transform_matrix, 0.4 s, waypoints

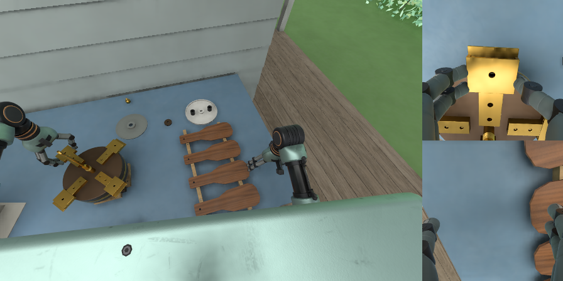R 358 -269 80, 0 0 -100, 0 100 0, 126, tips 0 -75 146, 12 74 147, -12 74 147. L 455 524 167, 0 0 -100, 81 -58 0, 52, tips 0 33 145, 12 -35 146, -12 -35 146. Base. Camera 119 -6 750, 50 -5 -87, -10 -99 0
right matrix: -1.000 0.000 -0.002 0.358 0.000 1.000 -0.001 -0.269 0.002 0.000 -1.000 0.080; gripper: 0.126; thumb: 0.000 -0.075 0.146; index: 0.012 0.074 0.147; middle: -0.012 0.074 0.147
left matrix: 0.580 0.814 0.004 0.455 0.814 -0.580 -0.001 0.524 0.001 0.004 -1.000 0.167; gripper: 0.052; thumb: 0.000 0.033 0.145; index: 0.012 -0.035 0.146; middle: -0.012 -0.035 0.146
base: 0.000 0.000 0.000

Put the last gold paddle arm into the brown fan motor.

right matrix: -1.000 0.000 -0.002 0.358 0.000 1.000 -0.001 -0.269 0.002 -0.001 -1.000 0.080
left matrix: 0.574 0.819 -0.015 0.455 0.819 -0.574 -0.011 0.525 -0.017 -0.006 -1.000 0.162; gripper: 0.037; thumb: 0.000 0.007 0.137; index: 0.012 -0.011 0.141; middle: -0.012 -0.012 0.141
